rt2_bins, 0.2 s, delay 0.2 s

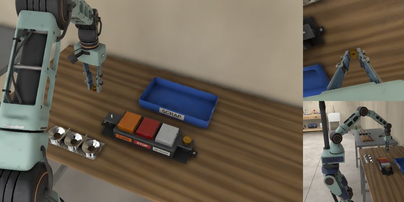R 585 184 931, -1 0 -100, 1 100 0, 26. Base. Camera -139 -317 1660, 69 25 -68, 38 -93 4

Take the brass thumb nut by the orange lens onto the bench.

0 128 128 116 128 128 96 255 128 128 128
